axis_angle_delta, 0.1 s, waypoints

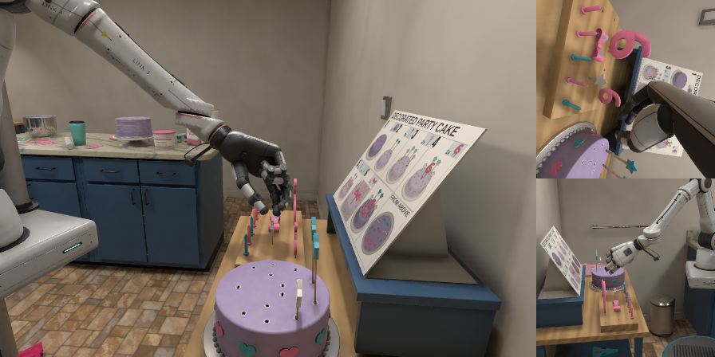R 614 283 1043, 57 -54 -62, 57 80 -17, 22, tips 22 44 177, 34 88 178, 9 88 178, -14 57 94, -30 56 84. Camera 827 -350 1306, -32 91 -28, 94 33 2

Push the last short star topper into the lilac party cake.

position: -0.7 2.2 -0.1; rotation: 0.50 -0.15 -0.85 5.8; gripper: 2.1; thumb: 0.0 0.0 0.0; index: 0.0 0.0 0.0; middle: 0.0 0.0 0.0; ring: 0.0 0.0 0.0; little: 0.0 0.0 -0.1
